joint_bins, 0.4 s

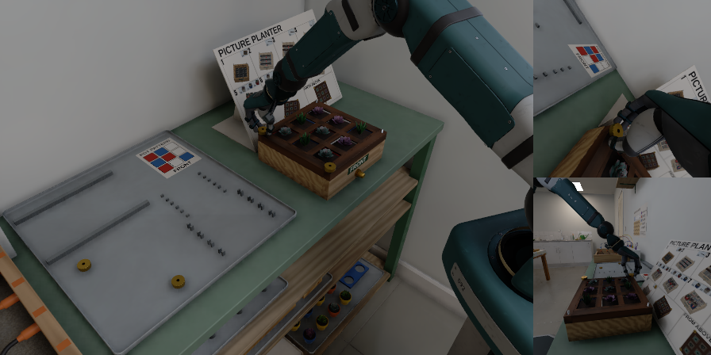R joints 73 57 78 6 -21, 262 -670 104, -19 -12 -97, 55 -83 0, 21, tips 15 27 124, 24 64 126, 7 63 126. Torso joints 701. Base. Camera 502 236 730, -20 -73 -65, -96 27 -1

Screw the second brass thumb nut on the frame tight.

128 127 129 128 128 8 131 149 119 126 117 124 127 118 123 128 128 128 128
